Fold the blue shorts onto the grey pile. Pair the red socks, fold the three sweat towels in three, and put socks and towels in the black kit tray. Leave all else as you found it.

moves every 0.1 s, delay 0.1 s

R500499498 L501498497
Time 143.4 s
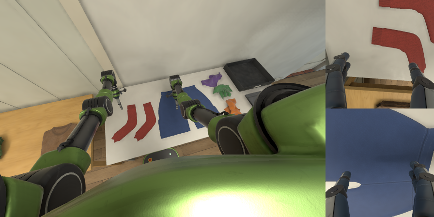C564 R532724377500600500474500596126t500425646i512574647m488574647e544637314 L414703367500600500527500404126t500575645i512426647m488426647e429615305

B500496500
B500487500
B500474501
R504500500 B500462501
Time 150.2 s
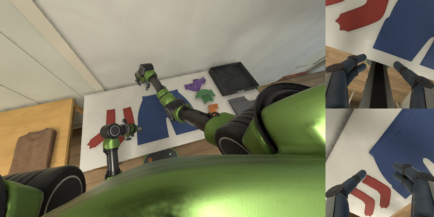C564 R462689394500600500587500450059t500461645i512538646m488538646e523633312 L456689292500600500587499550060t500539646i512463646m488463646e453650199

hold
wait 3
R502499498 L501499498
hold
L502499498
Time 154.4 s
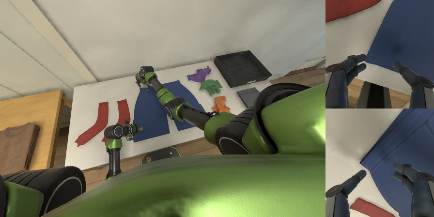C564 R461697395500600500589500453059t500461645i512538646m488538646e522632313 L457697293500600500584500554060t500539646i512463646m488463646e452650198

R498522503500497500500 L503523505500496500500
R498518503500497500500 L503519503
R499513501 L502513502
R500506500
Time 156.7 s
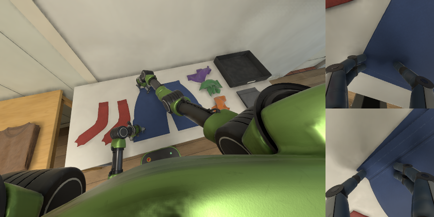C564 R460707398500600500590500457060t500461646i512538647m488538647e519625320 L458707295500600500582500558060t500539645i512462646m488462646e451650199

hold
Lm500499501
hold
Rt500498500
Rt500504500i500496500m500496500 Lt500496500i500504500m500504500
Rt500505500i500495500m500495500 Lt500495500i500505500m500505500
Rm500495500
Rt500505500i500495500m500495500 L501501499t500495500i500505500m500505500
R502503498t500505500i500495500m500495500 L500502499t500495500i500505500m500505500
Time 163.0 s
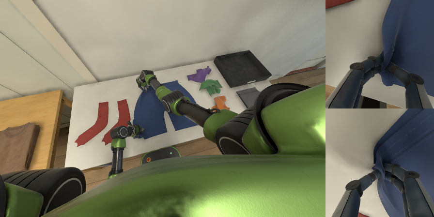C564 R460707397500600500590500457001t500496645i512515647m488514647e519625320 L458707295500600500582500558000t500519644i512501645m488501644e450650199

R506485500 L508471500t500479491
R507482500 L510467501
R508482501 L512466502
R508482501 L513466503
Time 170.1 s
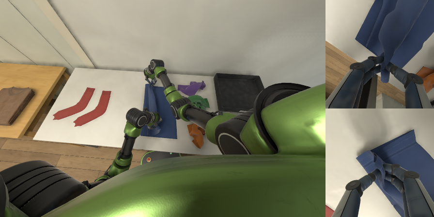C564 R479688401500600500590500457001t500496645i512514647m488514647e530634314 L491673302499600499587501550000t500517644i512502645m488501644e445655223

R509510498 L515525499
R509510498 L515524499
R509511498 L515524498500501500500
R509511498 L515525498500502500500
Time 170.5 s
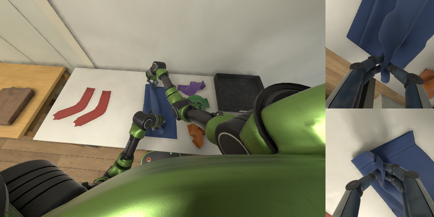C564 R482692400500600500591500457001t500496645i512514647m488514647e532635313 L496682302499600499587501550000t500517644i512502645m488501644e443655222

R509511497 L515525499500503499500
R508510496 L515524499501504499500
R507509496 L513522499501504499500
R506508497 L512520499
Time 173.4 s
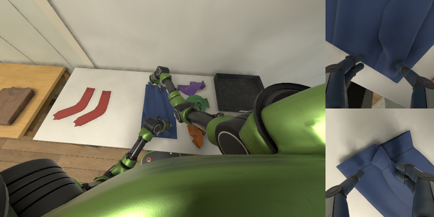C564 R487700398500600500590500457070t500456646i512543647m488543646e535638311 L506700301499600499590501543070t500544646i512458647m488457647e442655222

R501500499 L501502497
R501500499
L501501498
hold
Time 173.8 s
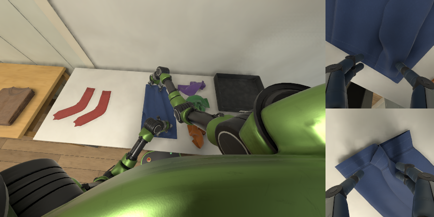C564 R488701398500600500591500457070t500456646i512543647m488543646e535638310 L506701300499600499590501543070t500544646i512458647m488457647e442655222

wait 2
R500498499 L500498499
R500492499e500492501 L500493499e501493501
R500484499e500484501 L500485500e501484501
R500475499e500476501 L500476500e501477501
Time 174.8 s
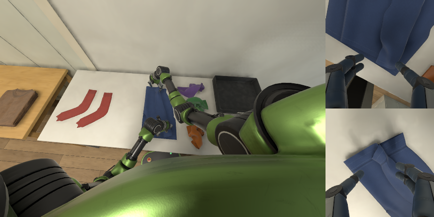C564 R488699398500600500591500458070t500456646i512543647m488543646e535639310 L506699300500600499590501543070t500544646i512458647m488457647e442655222

R500474499e500473502 L500474499e500474501
R500474499e500473501 L500475499e500474500
R500473499e500473501 L501474499e500474500
R501474499e500473501 L501475499e500474500
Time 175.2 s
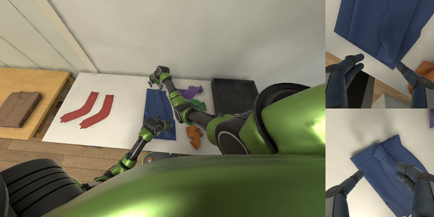C564 R488699398500600500591500458070t500456646i512543647m488543646e535639310 L506699300500600499590501543070t500544646i512458647m488457647e442655222

R501478499e500473502 L500479499e500474500
R501486499e499479502 L500487499e500480500
R500494499
L500498499
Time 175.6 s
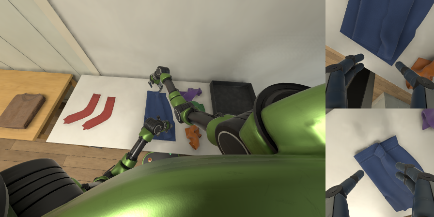C564 R488701398500600500590500457070t500456646i512543647m488543646e535639310 L506701300500600499590501543070t500544646i512458647m488457647e442655222

hold
hold
hold
R506498490500499500500t500505500i500495500m500495500 L499499499t500495500i500504500m500505500
R511499481t500512500i500488500m500488500 L497499500500501500500
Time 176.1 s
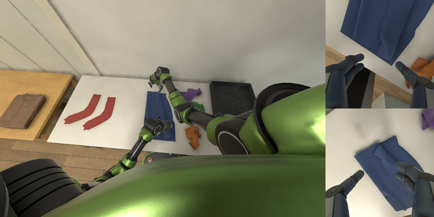C564 R488701398500600500591500457070t500456646i512543647m488543646e535639310 L506701300500600499590501543070t500544646i512458647m488457647e442655222

R519500469500497499500t500512500i500488500m500488500 L495500501t500500499i500501500m500501500
R524500462500497499500t500503500i500498500m500498500 L494501501500502500500t500495499i500505499m500504499
R527500457500496499500t500510498i500492499m500492499 L493501501t500499500i500501500m500501500
R528501456500496499500t500502500i500498500m500499500 L492502501501502500500t500495500i500503500m500503500
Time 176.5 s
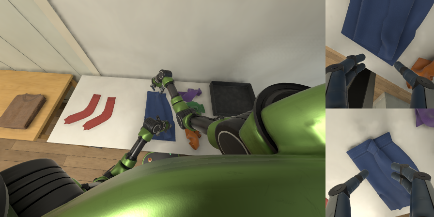C564 R493701389500600500592500460049t500467646i512533647m488533646e539645301 L505701301500600499591501542063t500541645i512461647m488461646e442655222

R527502455500496498500t500510498i500492499m500493499 L492503502501502500500t500501500i500499500m500500501
R527504455499496498500t500499500i500499500m500499500 L492504502500503500500t500501500
R527504455499496498500 L492505502500503500500i500499500m500499500
R527505456499496499500t500496501 L492505502500503500500
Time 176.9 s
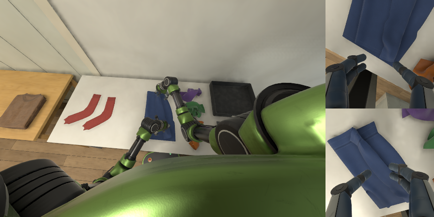C564 R503702374502600500593498464037t500473644i512528646m488528646e546651286 L502702302500600500592500540059t500539645i512462647m488462647e442655221

R526506455499496499500 L491507503501504500500
R526507455499496499500 L491507503500504500500
R525508455500497499500 L490509503500504500500
R525509455500497499500 L490510503500504500500
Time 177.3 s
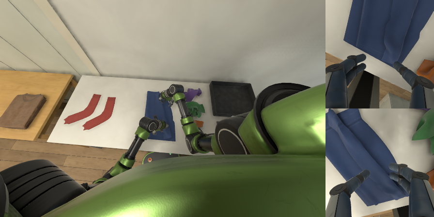C564 R513704359503600500595497469042t500470645i512529646m488529646e551655271 L499705303500600500593500535060t500539645i512462647m488462647e443655220

R524511455500497499500 L490513503500505500500
R523513454499497499500 L490514504501506500500
R522515455499497499500 L489516504500506500500
R520517455 L489517504500507500500
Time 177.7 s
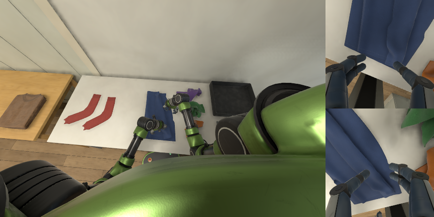C564 R521708343504600500596496473042t500470645i512529646m488529646e556655254 L495709305500600500595500530060t500539645i512462647m488462647e443655221

R519519455500498499500 L488520504500507500500
R517522456 L488522504501508500500
R514528459 L488526505501508500500
R511533465 L489530505500508500500
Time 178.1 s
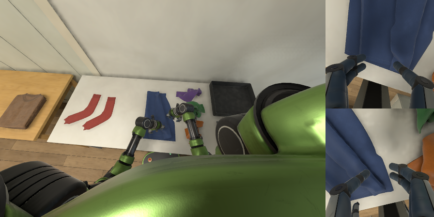C564 R528715328505600500597495475042t500469645i512529646m488529646e558653239 L491716307500600500598500522060t500539645i512462647m488462647e445655222

R507536473 L491531504500507500500
R505536480 L493530503500506500500
R503530486 L495524502500504500500
R502522491 L496517502500503500500
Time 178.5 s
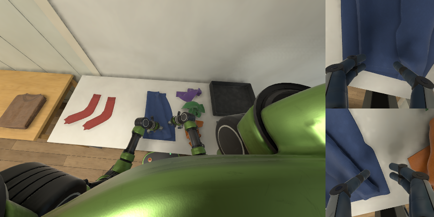C564 R531727318505600500597495475042t500469645i512529646m488529646e559651231 L488727308500600500599500513060t500539645i512462647m488462647e446655225

R501512495 L498510500
hold
R500501498
hold
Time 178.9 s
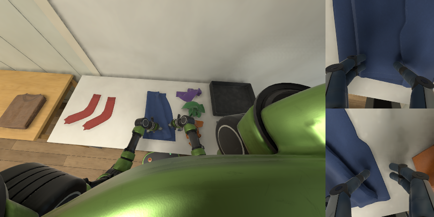C564 R532733316505600500597495475042t500469645i512529646m488529646e559650230 L487732309500600500599500510060t500539645i512462647m488462647e447655226

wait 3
R500500499
R500501499 L500501500
hold
R500501500 L500501500
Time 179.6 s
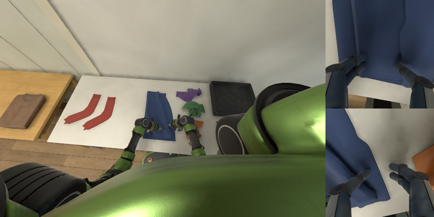C564 R532733315505600500597495475042t500469645i512529646m488529646e559650230 L487732309500600500599500510060t500539645i512462647m488462647e447655227

R500501500 L500501499
hold
R500501499 L500501499
hold
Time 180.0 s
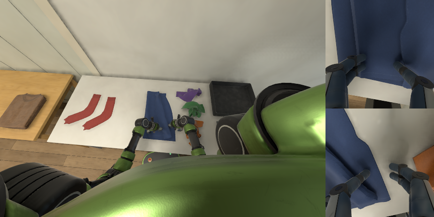C564 R532734315505600500597495475042t500469645i512529646m488529646e559650230 L487732309500600500599500510060t500539645i512462647m488462647e447655227

R500501499 L500501499
hold
hold
hold
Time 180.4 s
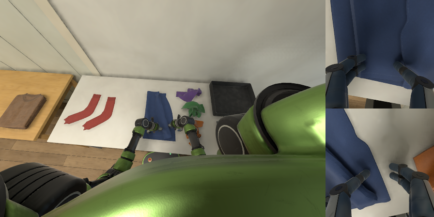C564 R532734315505600500597495475042t500469645i512529646m488529646e559650230 L487733309500600500599500510060t500539645i512462647m488462647e447655227

hold
L499500500
R500501500
L500501500
R500501499
R500501499 L500501499
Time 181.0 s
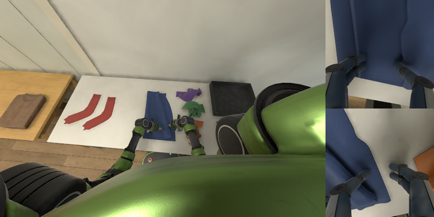C564 R532734315505600500597495475042t500470645i512529646m488529646e559650230 L487733309500600500599500510060t500539645i512462647m488462647e447655227

L500501499
R500502499t500501500
hold
R500501499
L500501499
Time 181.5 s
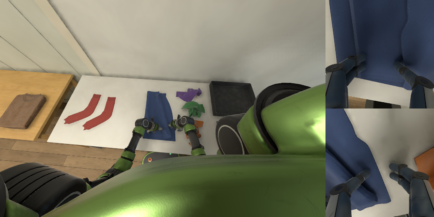C564 R532735316505600500597496475042t500470645i512529646m488529646e559650230 L487733309500600500599500510060t500539645i512462647m488462647e447655227

Rt500500501
hold
R501501499
L499500500
R501501499 L497500500500501500500
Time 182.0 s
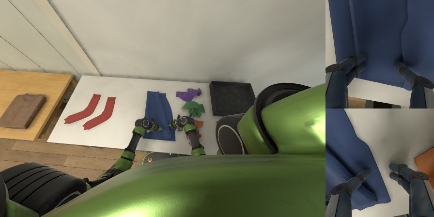C564 R532735316504600500597496475042t500470646i512529646m488529646e559650230 L487734309500600500599500510060t500539645i512462647m488462647e447655227

L494500499500502500500
L492500499500503500500
L491501499
R500501499 L491501499500502500500
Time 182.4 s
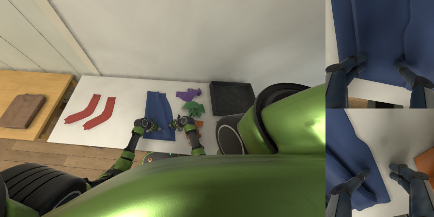C564 R532735316504600500597496475042t500470646i512529646m488529646e559650230 L485734309500600500600500508060t500539645i512463647m488462647e447655227

L491502499500502500500
Rt500500499 L492501499501503500500
L492502499500503500500
L491501499500503500500
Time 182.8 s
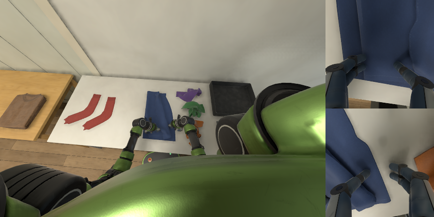C564 R532735315505600500597496475042t500470645i512529646m488529646e559650230 L482734309500600500600500505060t500540645i512462647m488462647e447655227

L491501499
L491500499500502501500t500499500
L491500498500502501500
Rt500501501 L491501498500503500500t500498500
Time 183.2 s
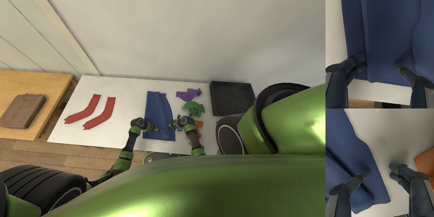C564 R532735315505600500597495475042t500469645i512529646m488529646e559650230 L479735309500600500600500502061t500540645i512462647m488462647e447655226

L492501498500503500500
L494501499
hold
Lt500497500
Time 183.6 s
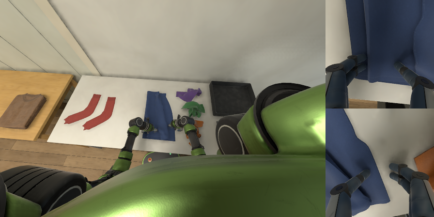C564 R532735315505600500597496475042t500470646i512529646m488529646e559650230 L476735308501600500600499499061t500540645i512462647m488462647e447655226

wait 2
L500500499500500503500
L501498499501500507500t500496500
L501498499501500510500
L501499499501500512500
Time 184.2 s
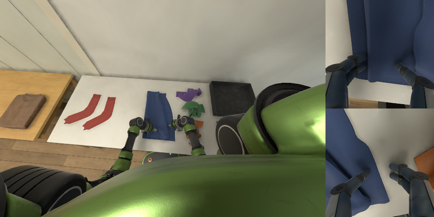C564 R532735315505600500597496475042t500470646i512529646m488529646e559650230 L476734308498600500600502499061t500540645i512462647m488462647e447655226

L500500499501500510500
L498501499t500496500
L495502499500501503500
R500500500t500501499 L493502499
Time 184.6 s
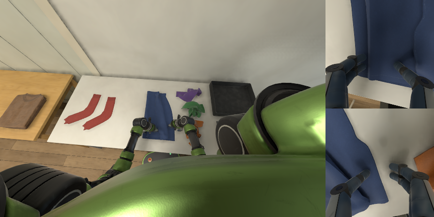C564 R532735316504600500597496475042t500470646i512529646m488529646e559650231 L476733309487599502599513499061t500540645i512462647m488462647e446655226

L491501499499502502500t500496501
Rt500502499 L490501499t500495501
R500500500t500501500 L490500499
R500501499 L490500499500502501500t500496500
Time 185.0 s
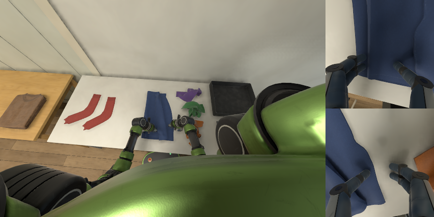C564 R532735315505600500597495475042t500470645i512529646m488529646e559650230 L474733308487599501599513497060t500539646i512462647m488462647e447655226

Rt500502500 L490500499
L491500499500502501500
L492500500t500498499
Rt500502500 L494500500499501501500t500499499
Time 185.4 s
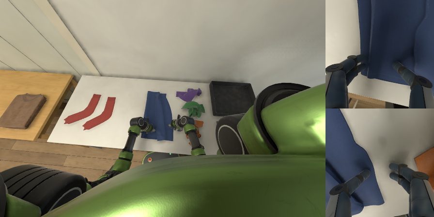C564 R532735315505600500597495475042t500469645i512529646m488529646e559650230 L471733308486599501599514496058t500537646i512462647m488462647e447655226

L495500500
L497500500500501501500t500501500
L499500499
Lt500501500
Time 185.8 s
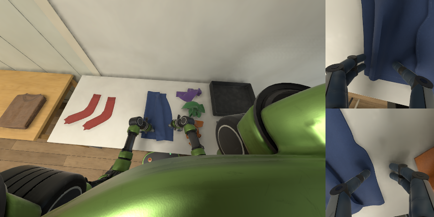C564 R532735315505600500597496475042t500470645i512529646m488529646e559650230 L469733308486599501599514494058t500537645i512462647m488462647e447655226

L500500499500500500500t500501500
hold
R500496501500500499500t500492500i500509500m500509500 L500497500500499499500t500507500i500495500m500495500
R500489503499500498500t500484500i500514500m500514500 L500492500500498497500t500508500
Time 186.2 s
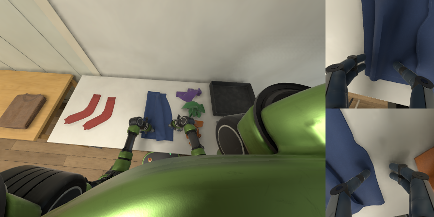C564 R532735315505600500597495475042t500470645i512529646m488529646e559650230 L469733308486599501599514494059t500538645i512462647m488462647e447655226

R498479507499500497500t500483500 L501487500500496494500t500508500
R496470511499500497500t500492500m500507500 L502482500500495491500t500502500
R491471518500500496500t500499500 L503483500500493489500t500499500
R486480527500501495500 L505488501499493489500
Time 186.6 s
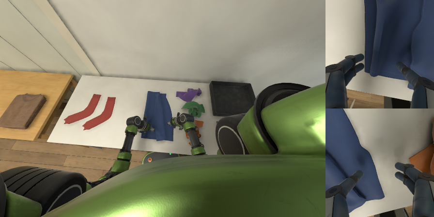C564 R531727318508600499597492475070t500454646i512542646m488542646e560651231 L469728308493600501600507499071t500546645i512458647m488457647e447655224

R480489533500501495500 L506494502499493489500
R476495536500502496500 L507497502499494491500
R474497535500502496500 L507499503499494492500
R473498534500502497500 L507499502499495494500
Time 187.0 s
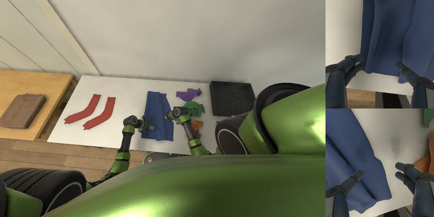C564 R524723330514599499596487474070t500456646i512542646m488542646e560654242 L472726309506600499600494507070t500544645i512457647m488457647e448655223

R472498533500502497500 L508499502499496494500
R472498532500502498500 L508499501499496495500
R471498532501502498500 L508499501500497495500
R471498532501502498500 L508499502500497496500
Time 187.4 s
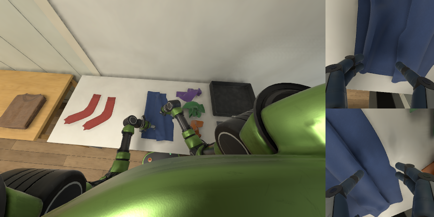C564 R515723341518598498594483471070t500456646i512542646m488542646e556655257 L475726310513599498598487513070t500544645i512457647m488457647e448655224

R471498532501502498500 L508499502500497496500
R472498532500502499500 L509499502499497496500
R472499532500502499500 L510499503
R472499533 L510500503500498497500
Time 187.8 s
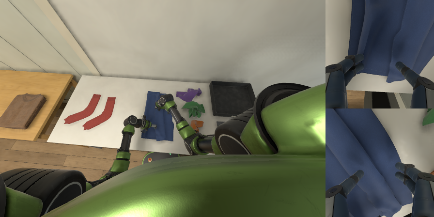C564 R504723353520598498593480469070t500456646i512542646m488542646e549655270 L478726311518598498597483516070t500544645i512457647m488457647e448655224

R472499533501501499500 L511500503
R473499533501501499500 L512500502500498498500
R473501532 L513501504
R474505532 L514503504
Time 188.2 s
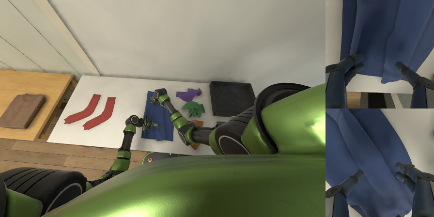C564 R495723365522598498592479468070t500456646i512542646m488542646e541651284 L482726312520598499596481518070t500544645i512457647m488457647e448655225

R479513529 L515508505500500499500
R486522526 L516513505
R500524518 L521514505
R518518509 L529511503
